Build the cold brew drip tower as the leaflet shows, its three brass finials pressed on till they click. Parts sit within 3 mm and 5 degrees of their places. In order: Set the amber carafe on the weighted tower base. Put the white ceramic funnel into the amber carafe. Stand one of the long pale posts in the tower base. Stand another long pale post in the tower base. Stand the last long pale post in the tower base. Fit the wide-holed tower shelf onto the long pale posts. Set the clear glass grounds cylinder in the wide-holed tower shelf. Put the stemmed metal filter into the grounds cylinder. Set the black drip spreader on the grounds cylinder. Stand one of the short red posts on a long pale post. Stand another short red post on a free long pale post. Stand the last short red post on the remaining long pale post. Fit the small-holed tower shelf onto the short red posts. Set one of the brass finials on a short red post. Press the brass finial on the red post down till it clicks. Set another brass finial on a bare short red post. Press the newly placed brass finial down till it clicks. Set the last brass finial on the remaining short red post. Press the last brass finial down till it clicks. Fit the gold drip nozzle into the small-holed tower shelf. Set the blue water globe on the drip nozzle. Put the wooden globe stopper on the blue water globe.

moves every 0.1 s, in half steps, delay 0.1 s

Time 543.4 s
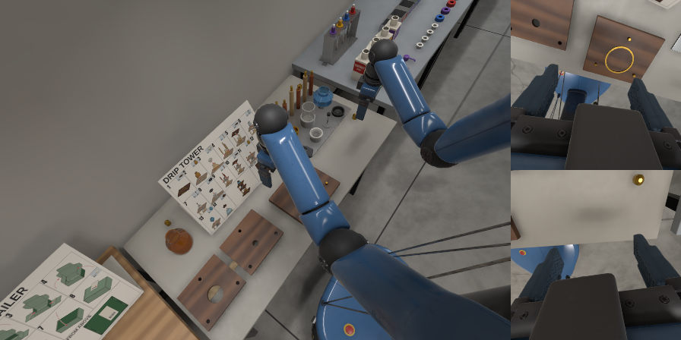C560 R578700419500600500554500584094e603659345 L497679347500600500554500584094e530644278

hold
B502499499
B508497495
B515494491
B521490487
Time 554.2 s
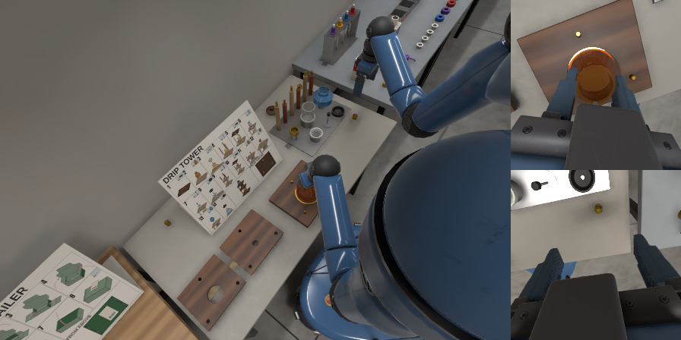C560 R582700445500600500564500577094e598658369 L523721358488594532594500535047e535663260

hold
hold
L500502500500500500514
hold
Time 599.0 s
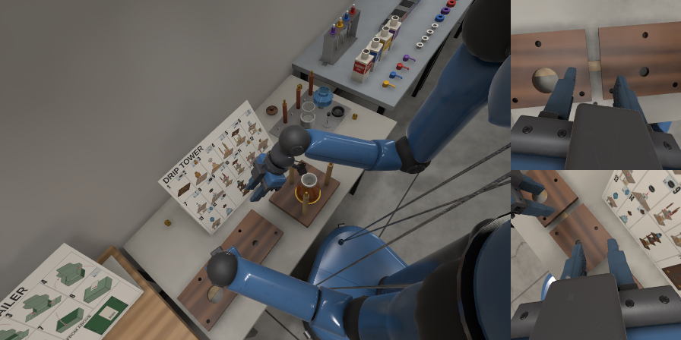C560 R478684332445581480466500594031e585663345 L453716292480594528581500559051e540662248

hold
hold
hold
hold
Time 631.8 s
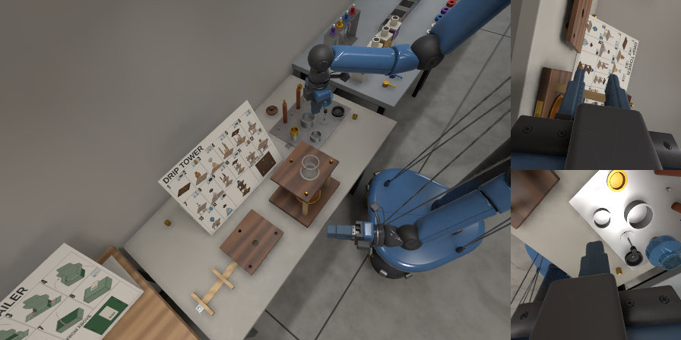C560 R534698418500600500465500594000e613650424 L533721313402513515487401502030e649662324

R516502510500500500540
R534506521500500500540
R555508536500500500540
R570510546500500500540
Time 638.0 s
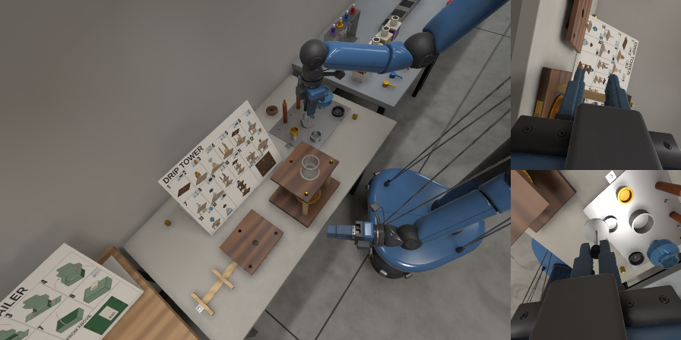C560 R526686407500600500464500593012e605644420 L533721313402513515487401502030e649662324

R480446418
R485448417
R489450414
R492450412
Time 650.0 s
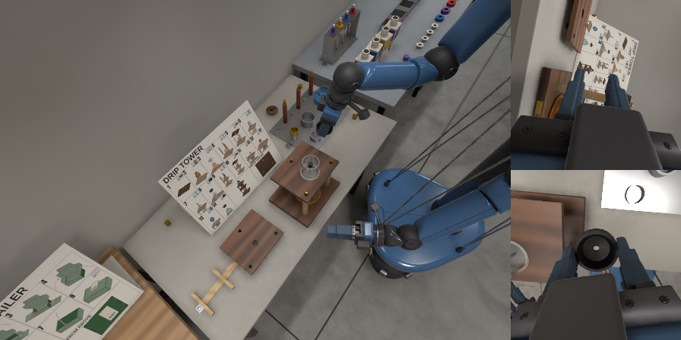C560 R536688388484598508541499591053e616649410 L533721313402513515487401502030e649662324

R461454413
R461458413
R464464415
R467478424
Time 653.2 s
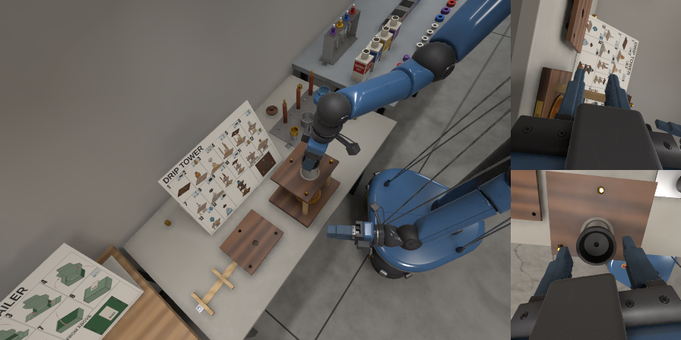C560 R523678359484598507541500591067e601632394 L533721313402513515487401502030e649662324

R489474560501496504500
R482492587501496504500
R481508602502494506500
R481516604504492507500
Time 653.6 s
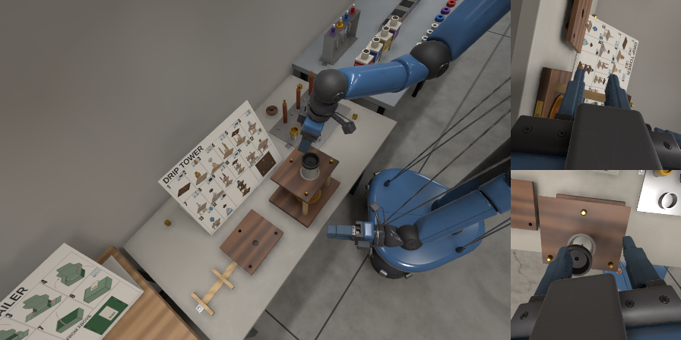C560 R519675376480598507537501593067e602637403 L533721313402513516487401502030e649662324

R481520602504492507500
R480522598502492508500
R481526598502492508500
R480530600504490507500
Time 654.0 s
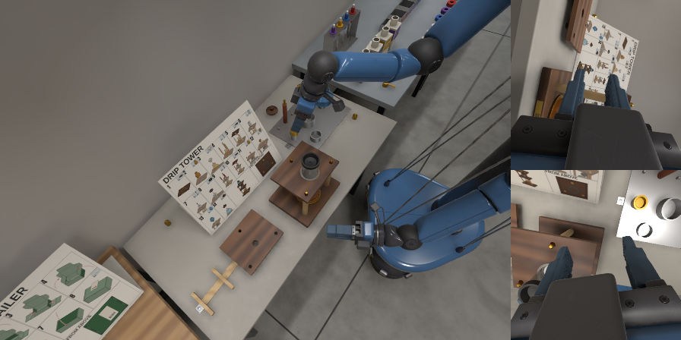C560 R515679395475597508532501595067e604642411 L533721313402513515487401502030e649662324

R480532600505490509500
R481534598503492510500
R481534596503492510500
R481536596502492508500
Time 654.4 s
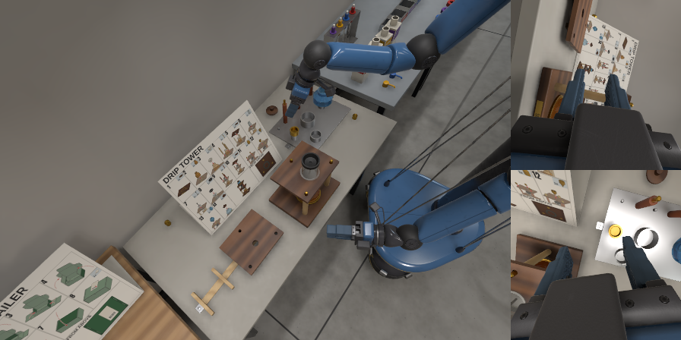C560 R510688420467594508524500597067e608646423 L533721313402513515487401502030e649662324

R483540595502492508500
R482544591502492508500
R482550587502494508500
R484556578500494506500
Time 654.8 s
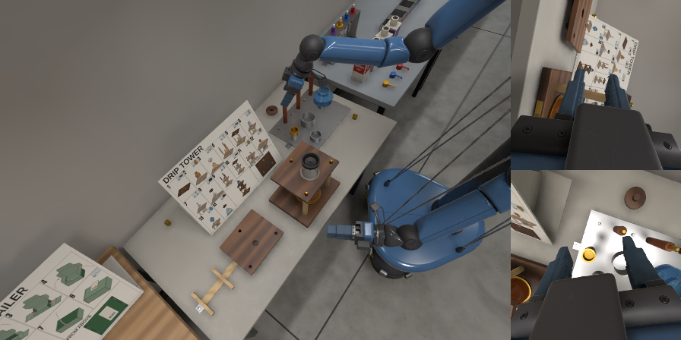C560 R506698440462592507518500598067e608647431 L533721313402513515487401502030e649662324

R491560553501496504500
R495560526501498504500
R498558509
R501554502
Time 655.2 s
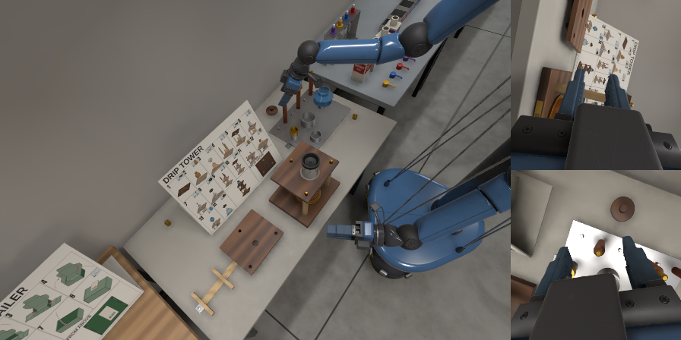C560 R505712448460591506516500599067e607646435 L533721313402513515487401502030e649662324

R499554498
R500554500
R502548499
R500538500
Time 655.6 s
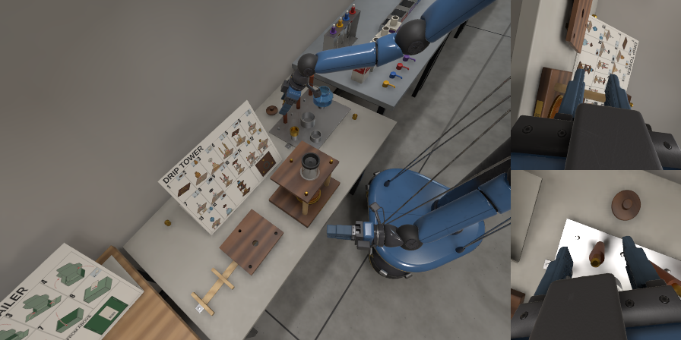C560 R505722448460591506516500599067e604644435 L533721313402513515487401502030e649662324

R502522499
hold
hold
hold
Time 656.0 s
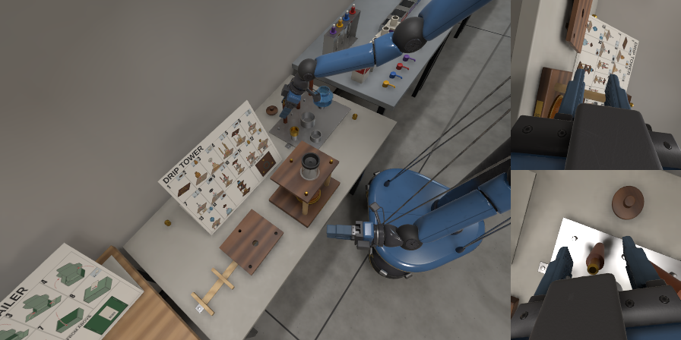C560 R505726448460591506516500599067e602642435 L533721313402513515487401502030e649662324

R500498500500500500460
R500500500500500500460
R500500500500500500460
R500498500500500500460
R500498500500500500460
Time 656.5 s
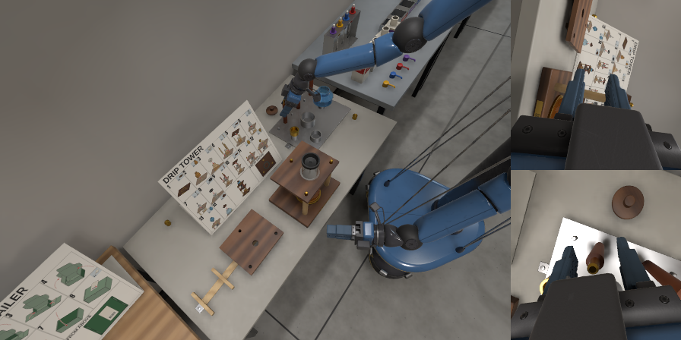C560 R505726448460591506516500599046e602642435 L533721313402513515487401502030e649662324

R502500499500500500468
hold
hold
R500498500
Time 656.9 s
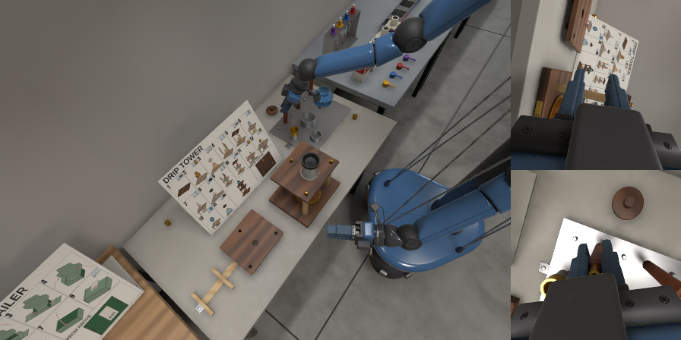C560 R505726448459591506516500599018e602642435 L533721313402513515487401502030e649662324

R500484500
R499466498
R498448494
R496434487
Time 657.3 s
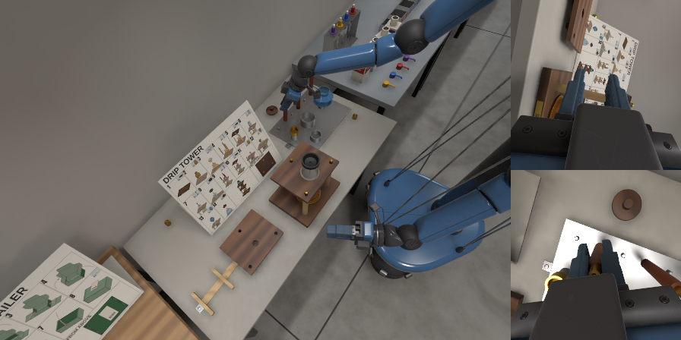C560 R505721448460591506516500599018e604643435 L533721313402513515487401502030e649662324

R491424469
R484422448
R482426432499500498500
R483432422
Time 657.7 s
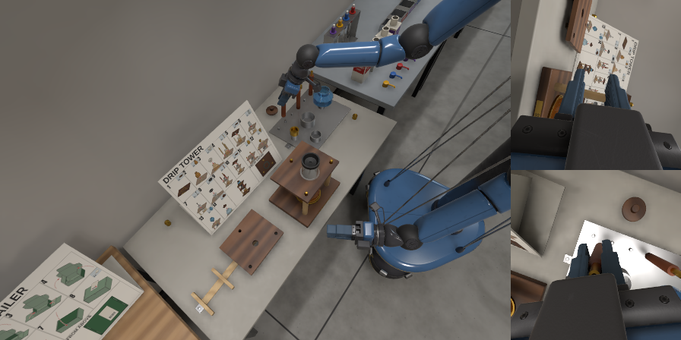C560 R502702437460591506516500599018e605645430 L533721313402513515487401502030e649662324

R485440415
R488444412
R491450409
R494454406
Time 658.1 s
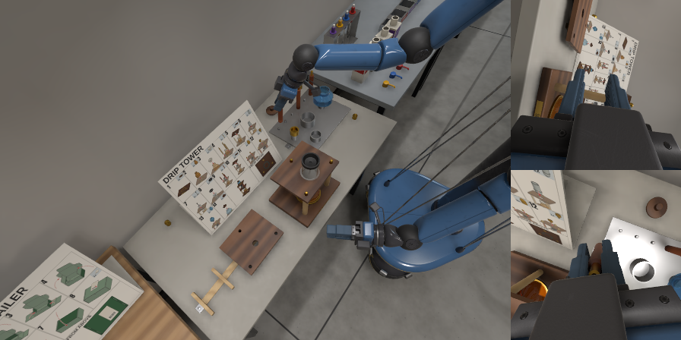C560 R499691421460592506516500599018e603643425 L533721313402513515487401502030e649662324

R496456405
R500460404
R504460403499500498500
R508464403
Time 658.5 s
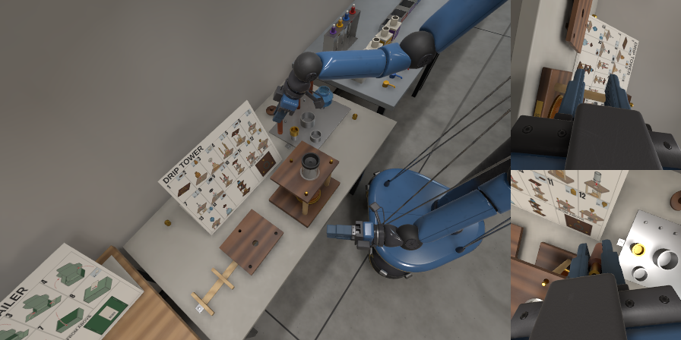C560 R499682399460592506516500599018e600639415 L533721313402513515487401502030e649662324

R512466402
R517468403
R521468402
R522470401
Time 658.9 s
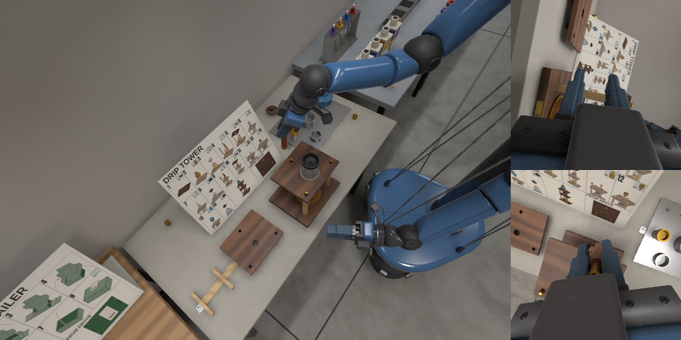C560 R502675377461592506516500599018e598634405 L533721313402513515487401502030e649662324

R527474402
R531478403
R536484404499498498500
R539490407
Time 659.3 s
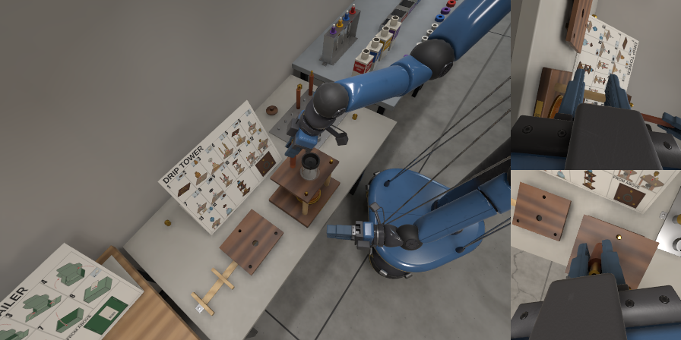C560 R509669353461592506516500599018e599628391 L533721313402513515487401502030e649662324

R540500419
R535512435
R522526462
R508530485
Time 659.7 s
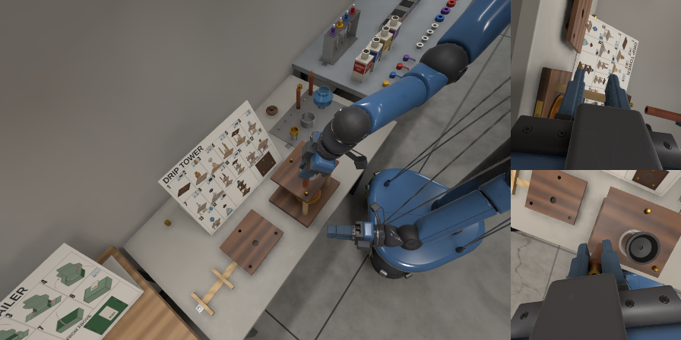C560 R516671339461592506515500599018e601626384 L533721313402513515487401502030e649662324

R501518498
R500504500
hold
hold
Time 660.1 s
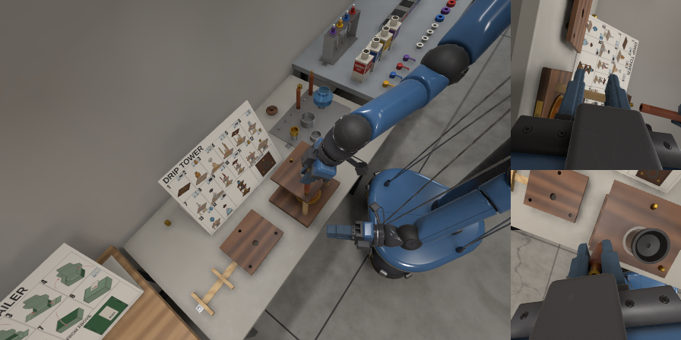C560 R516674338462592506515500599018e602626383 L533721313402513515487401502030e649662324

hold
hold
hold
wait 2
R501510502
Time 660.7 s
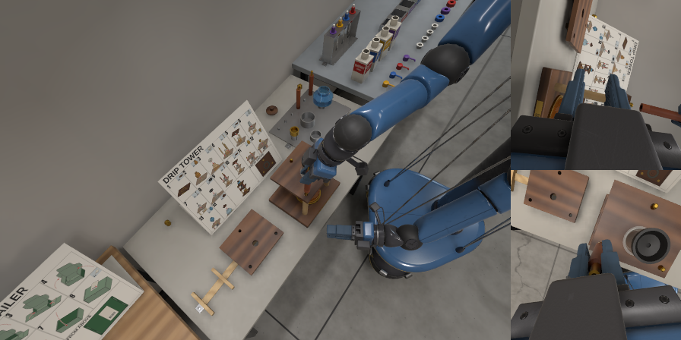C560 R516674338462592506515500599018e602626383 L533721313402513515487401502030e649662324

R501520502
R499522502
R498518501
R500516500
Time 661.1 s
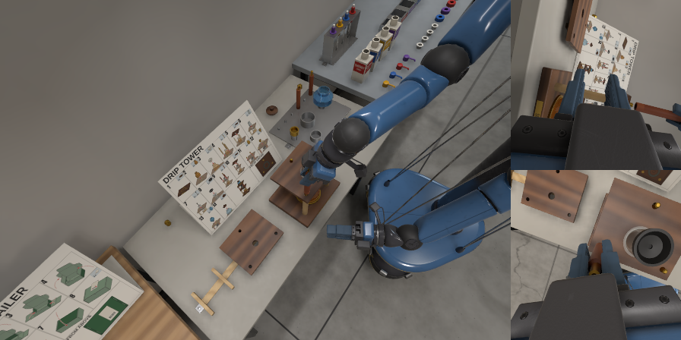C560 R516678338462592506515500599018e602626384 L533721313402513515487401502030e649662324

R500514500
R500514500
R500512500
hold
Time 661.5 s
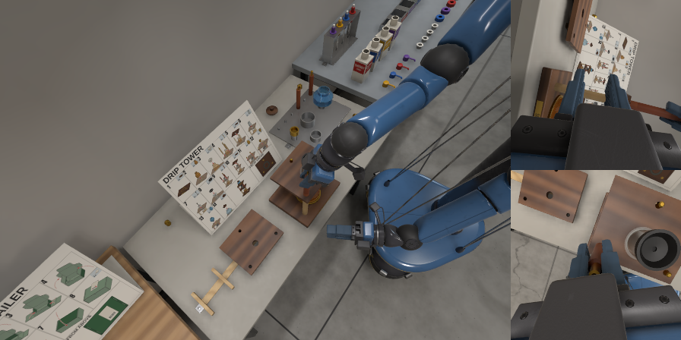C560 R516681338462592506515500599018e602626384 L533721313402513515487401502030e649662324

hold
R501502502500502500513
hold
hold
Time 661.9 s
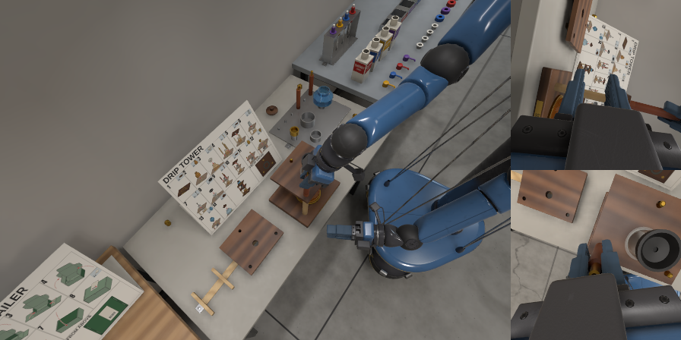C560 R516682338462592506516500599018e602626384 L533721313402513515487401502030e649662324

hold
R500500500
hold
hold
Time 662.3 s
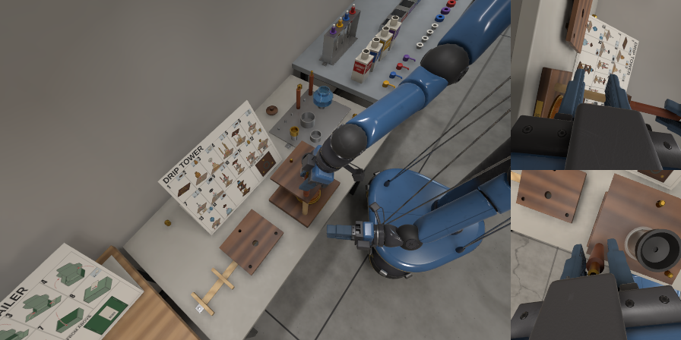C560 R516682338462592506516500599031e602626384 L533721313402513515487401502030e649662324

hold
R500478500500500500503
R500456500
R500442500
R502438499
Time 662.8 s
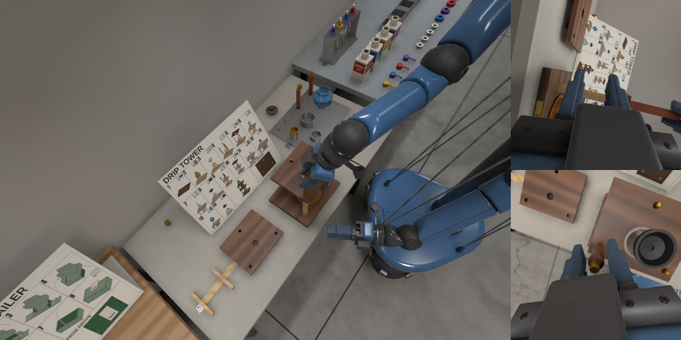C560 R516677338462592506516500599031e602626384 L533721313402513515487401502030e649662324

R500436500
R500440506
R500456529
R502476556
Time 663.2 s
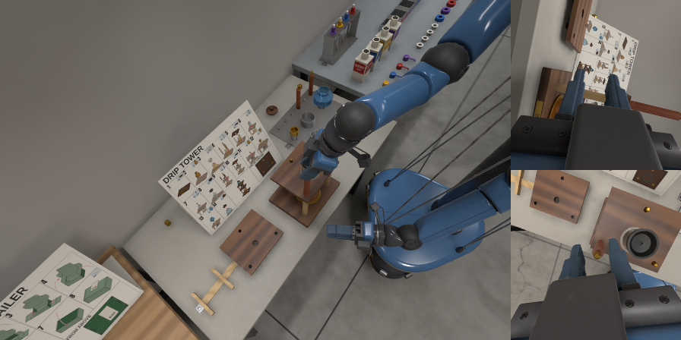C560 R516664339462592506516500599034e601625383 L533721313402513515487401502030e649662324

R503494580499500498500
R505506599
R505516605501500498500
R504522603501500498500
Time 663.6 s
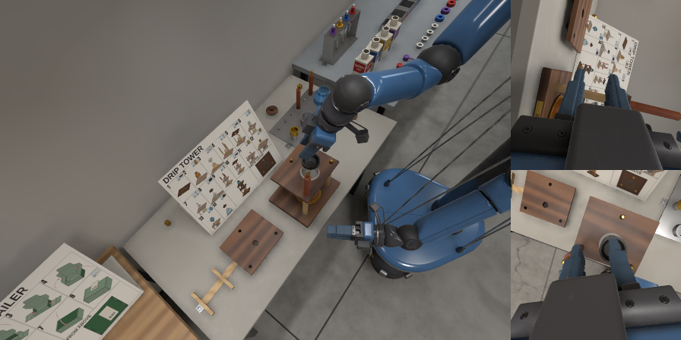C560 R517661355462592505516501599034e603633392 L533721313402513516487401502030e649662324

R503524601501500498500
R503526601501500496500
R503528601
R503530601499500498500
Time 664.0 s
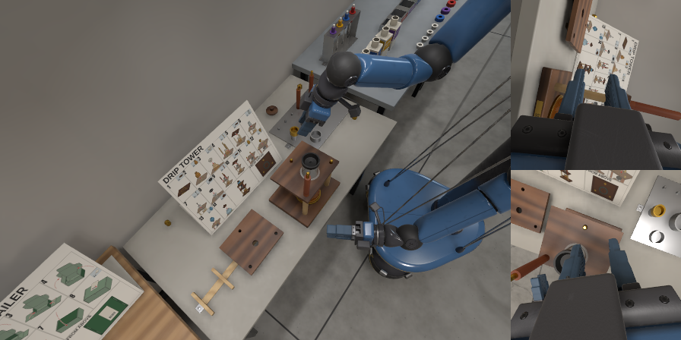C560 R518666378464593506516500599034e606642405 L533721313402513516487401502030e649662324

R505532601499500496500
R505532601
R503532599501500498500
R502534598501500498500
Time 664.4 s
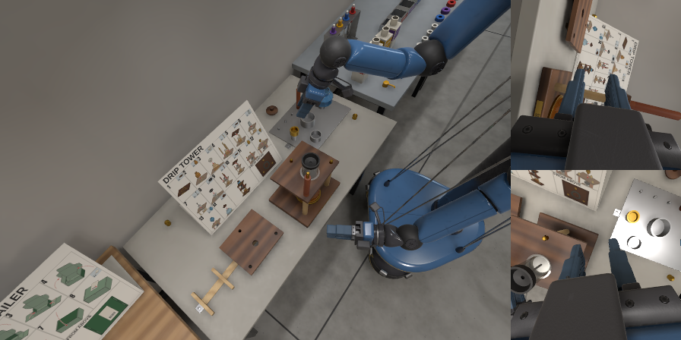C560 R519675403467594505516500599034e611648418 L533721313402513516487401502030e649662324

R504534597499502496500
R505534599
R505536599501500498500
R504538597501500498500
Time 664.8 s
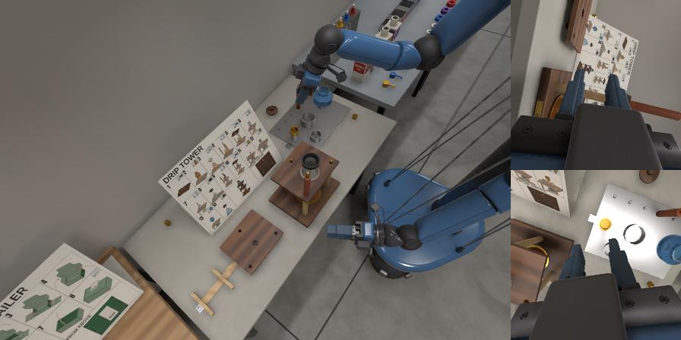C560 R520682425469595505516501599034e614651427 L533721313402513515487401502030e649662324

R504540597499500498500
R504542597499500496500
R506544594
R503546593501500498500
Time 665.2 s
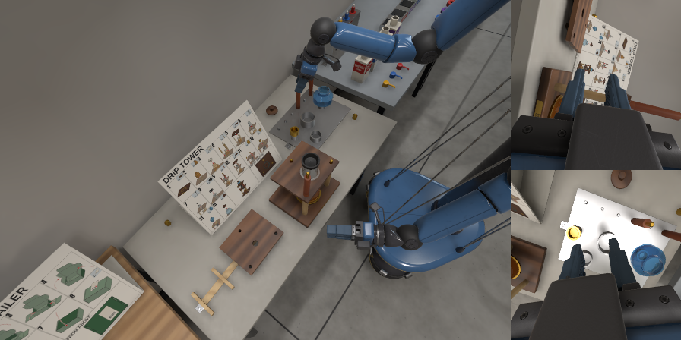C560 R520690444471596504516501599034e615651433 L533721313402513515487401502030e649662324

R504550589
R503554579
R502556554
R502556529
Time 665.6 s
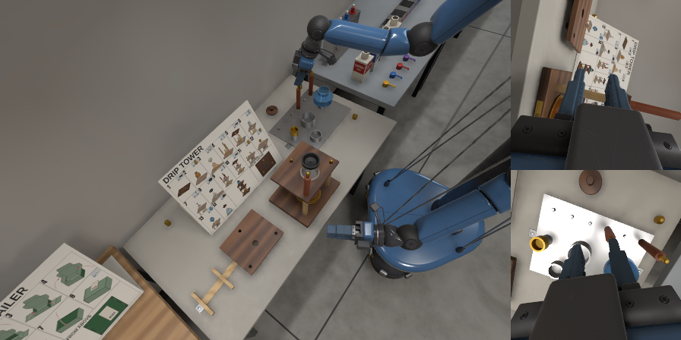C560 R521702464472596504516500599034e614650440 L533721313402513515487401502030e649662324

R501556510
R501556502
R500554500
R500554500
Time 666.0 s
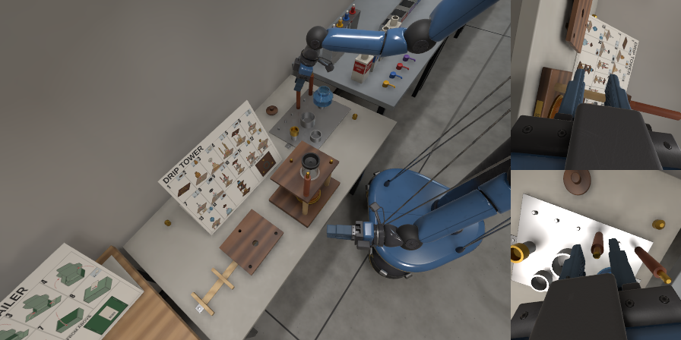C560 R521716468472596504516500599034e613649442 L533721313402513515487401502030e649662324

R500548500
R501538498499500498500
R501520498
R500506500
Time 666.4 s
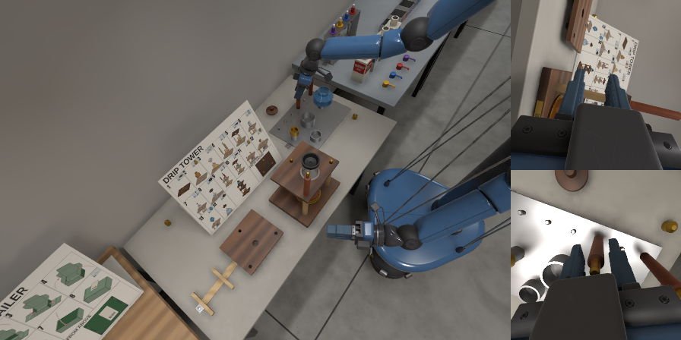C560 R521726468473596504516500599034e611647443 L533721313402513515487401502030e649662324

hold
hold
R500498500500500500466
hold
hold
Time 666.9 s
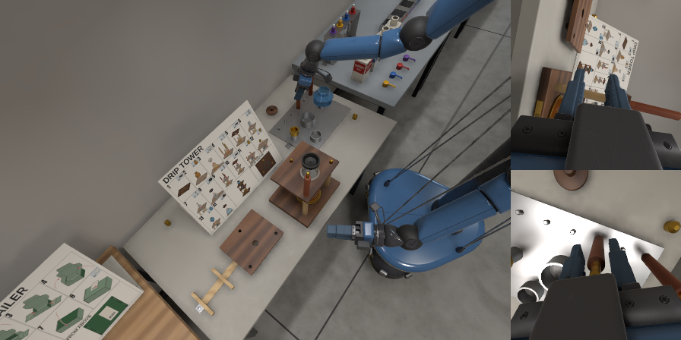C560 R521726468473596504516500599033e610647443 L533721313402513515487401502030e649662324

hold
hold
hold
R502496499
R502482499
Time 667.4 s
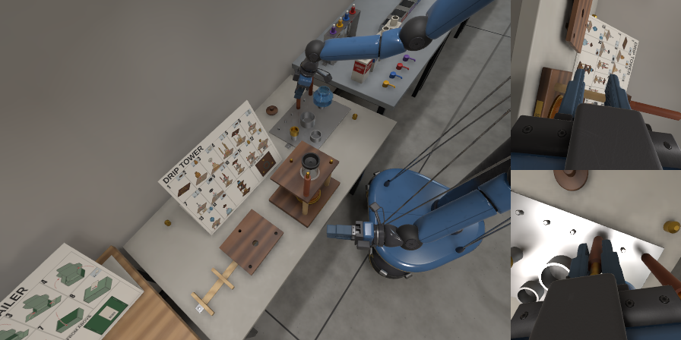C560 R521726468473596504516500599018e610647443 L533721313402513515487401502030e649662324

R501468498
R499452490
R496442478
R495436456
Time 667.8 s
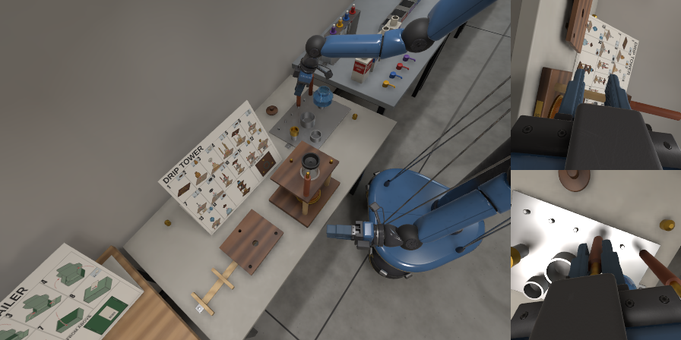C560 R521720467473596504516500599018e612648442 L533721313402513515487401502030e649662324

R490434434
R489438422
R488442418
R487446416
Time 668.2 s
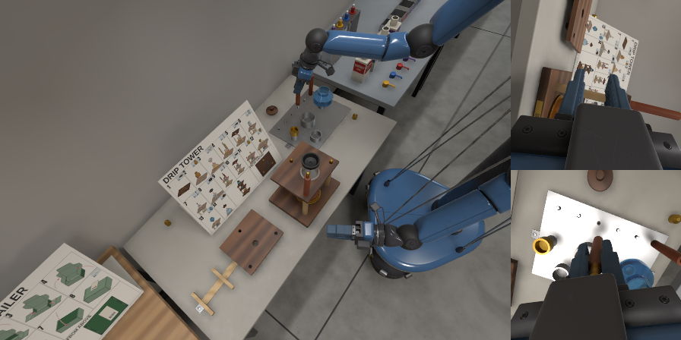C560 R519706454473596504516500599018e614650437 L533721313402513515487401502030e649662324

R487446414
R488450412
R488452412
R488452412
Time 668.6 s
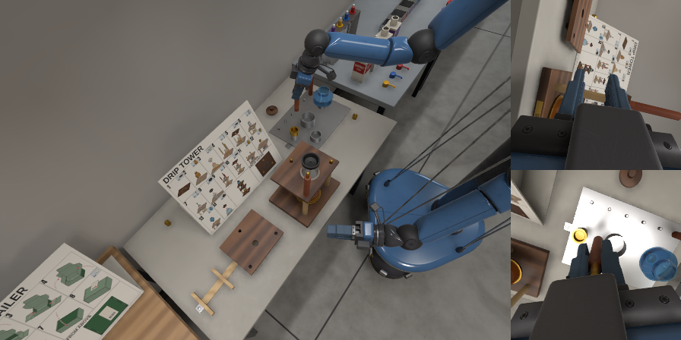C560 R516693432473596504516500599018e611648428 L533721313402513515487401502030e649662324

R487452410
R487456410
R487456410499500498500
R487458410
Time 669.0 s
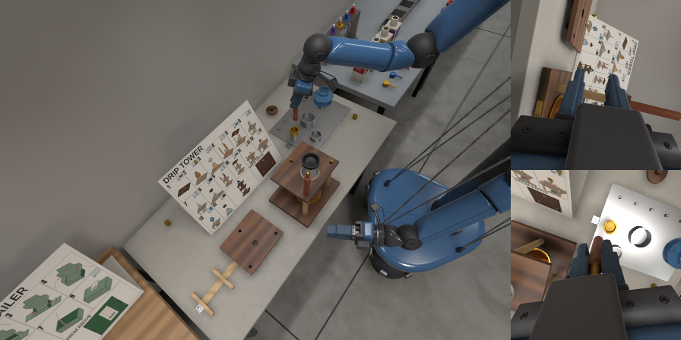C560 R514684415473596504516500599018e607646422 L533721313402513515487401502030e649662324

R487460408
R489462407
R486462406
R486468406
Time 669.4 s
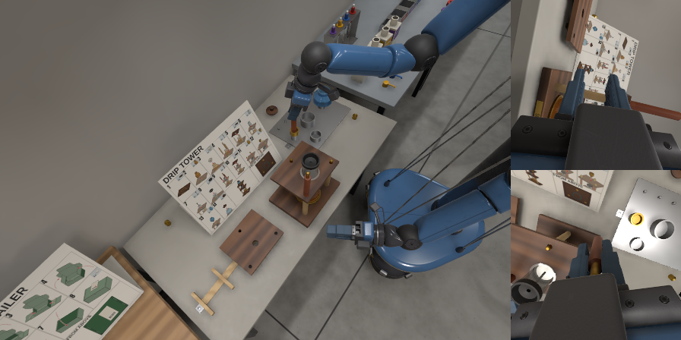C560 R511675394474596505516500599018e601639412 L533721313402513515487401502030e649662324

R487476408
R490490419
R492504438
R496518466
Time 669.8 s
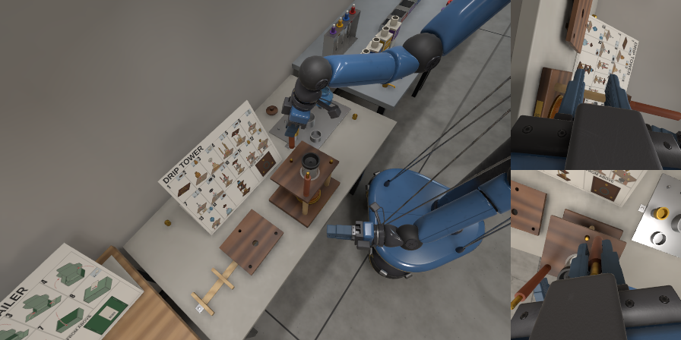C560 R508670372474596505516500599018e595629400 L533721313402513515487401502030e649662324

R498526486
R499518498
R501506502
hold
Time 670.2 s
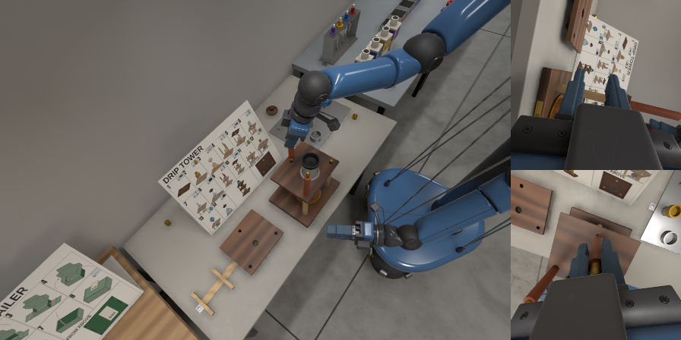C560 R507674369474596504516500599018e595629399 L533721313402513515487401502030e649662324

hold
R500510500
R501522502
R501522502
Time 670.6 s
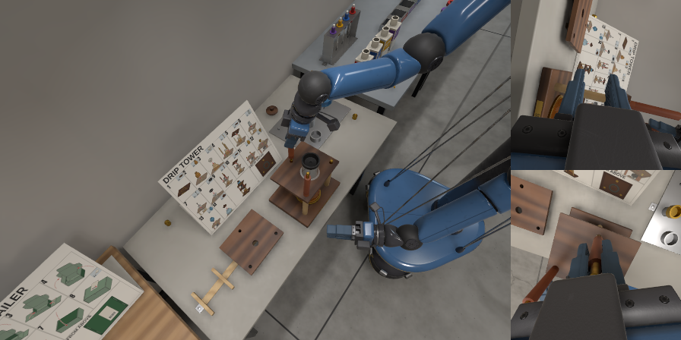C560 R507675369474596504516500599018e595629399 L533721313402513515487401502030e649662324

R500516500
R502514499
R502514499
R500514500
